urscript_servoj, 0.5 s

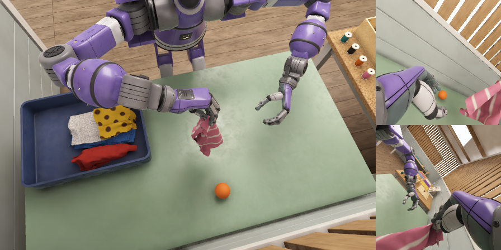R joints 138 51 -85 99 -46 52 128, 509 -52 407, 32 38 -87, -6 92 38, 0, tips 15 40 125, 24 49 125, 4 51 125, -13 47 122. L joints 91 88 -87 126 54 3 99, 469 186 200, 17 -92 -34, -98 -18 0, 40, tips 15 -19 124, 21 -74 125, 4 -74 125, -13 -74 122. Torso joints 406. Base. Camera 766 -178 1040, -36 10 -93, 24 97 1
servoj([2.4045, 0.8874, -1.4756, 1.7222, -0.7969, 0.9059, 2.2409]) # right
rq_move(255) # right
set_thumb([0.015, 0.040, 0.125]) # right
set_index([0.024, 0.049, 0.125]) # right
set_middle([0.004, 0.051, 0.125]) # right
set_ring([-0.013, 0.047, 0.122]) # right
servoj([1.5911, 1.5405, -1.5122, 2.1909, 0.9357, 0.0523, 1.7237]) # left
rq_move(148) # left
set_thumb([0.015, -0.019, 0.124]) # left
set_index([0.021, -0.074, 0.125]) # left
set_middle([0.004, -0.074, 0.125]) # left
set_ring([-0.013, -0.074, 0.122]) # left
set_torso([0.406])
set_base([0.000, 0.000, 0.0000])

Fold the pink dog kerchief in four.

rq_move(254) # right
set_thumb([0.018, 0.070, 0.112]) # right
set_index([0.019, 0.034, 0.119]) # right
set_middle([0.005, 0.043, 0.121]) # right
servoj([1.6116, 1.5403, -1.5322, 2.1890, 0.8827, 0.0537, 1.7774]) # left
set_thumb([0.014, -0.018, 0.124]) # left
set_middle([0.004, -0.075, 0.126]) # left
set_ring([-0.013, -0.075, 0.122]) # left
set_base([0.000, 0.000, 0.0001])
